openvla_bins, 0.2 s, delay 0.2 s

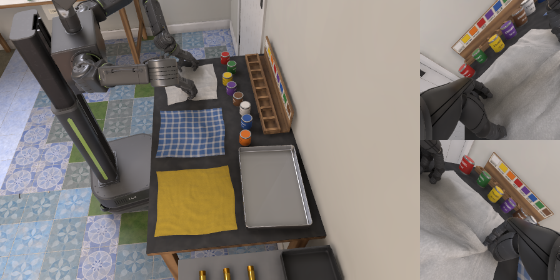R -100 -215 1426, 6 61 79, 99 -12 2, 0, tips 10 47 98, 19 44 105, 2 53 105, -11 45 103, -23 46 92. L -112 -362 1543, 6 61 79, -99 12 -1, 60, tips 12 -2 104, 18 -70 105, 3 -79 105, -11 -62 102, -23 -70 91. Base. Camera 998, -5 -61 -79

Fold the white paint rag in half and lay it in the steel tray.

128 128 128 128 128 128 0 128 128 128 128 128 128 128 128 128 128 128 128 128 128 128 128 128 128 128 128 128 0 130 104 117 127 142 124 129 136 127 128 128 128 128 128 128 128 128 128
